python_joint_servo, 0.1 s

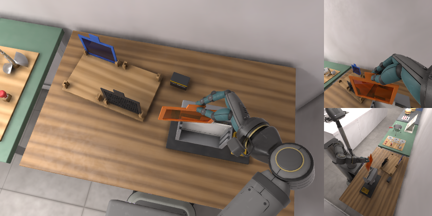R joints -17 -7 -50 82 55 84 -14, 418 -45 410, 7 77 -64, 100 -1 9, 0, tips 12 32 105, 19 43 106, 4 45 105. Torso joints 509. Base. Camera 207 1 923, 35 7 -94, 20 -98 0
arm.servo_j([-0.304, -0.122, -0.880, 1.436, 0.963, 1.470, -0.241])
arm.gripper.move(0.000)
arm.move_thumb(0.012, 0.032, 0.105)
arm.move_index(0.019, 0.043, 0.106)
arm.move_middle(0.004, 0.045, 0.105)
torso.move(0.509)
base.move(0.000, 0.000, 0.000)

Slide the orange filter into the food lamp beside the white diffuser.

arm.servo_j([-0.181, 0.104, -1.051, 1.337, 1.200, 1.682, -0.388])
arm.move_thumb(0.016, 0.046, 0.100)
arm.move_index(0.017, 0.034, 0.102)
arm.move_middle(0.004, 0.039, 0.102)
